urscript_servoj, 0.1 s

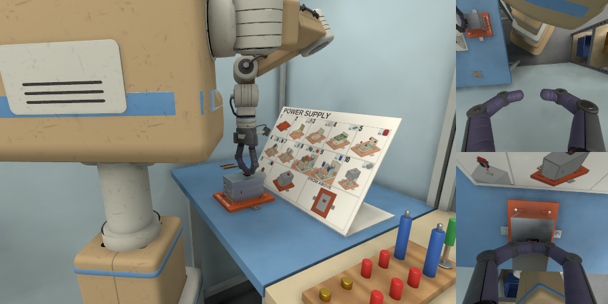R joints 99 36 -123 137 -65 -15 -28, 246 -255 84, 0 0 -100, -83 -56 0, 0, tips 0 -6 128, 0 4 129. L joints 148 17 -94 109 -83 56 124, 264 139 427, 0 0 -100, -51 86 0, 25, tips 0 21 130, 0 -20 130. Torso joints 590. Base. Camera -458 -281 350, 96 11 -27, 11 -99 -3
servoj([1.7320, 0.6220, -2.1533, 2.3846, -1.1326, -0.2622, -0.4948]) # right
rq_move(255) # right
set_thumb([0.000, -0.006, 0.128]) # right
set_index([0.000, 0.004, 0.129]) # right
servoj([2.5752, 0.3022, -1.6462, 1.9083, -1.4532, 0.9715, 2.1608]) # left
rq_move(205) # left
set_thumb([0.000, 0.021, 0.130]) # left
set_index([0.000, -0.020, 0.130]) # left
set_torso([0.590])
set_base([0.000, 0.000, 0.0000])

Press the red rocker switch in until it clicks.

servoj([1.7500, 0.6274, -2.1472, 2.4065, -1.1413, -0.2481, -0.4783]) # right
rq_move(254) # right
set_thumb([0.000, 0.014, 0.111]) # right
set_index([0.000, -0.026, 0.100]) # right
servoj([2.5751, 0.3027, -1.6457, 1.9090, -1.4531, 0.9717, 2.1616]) # left
rq_move(206) # left
set_thumb([0.000, 0.022, 0.130]) # left
set_index([0.000, -0.021, 0.131]) # left
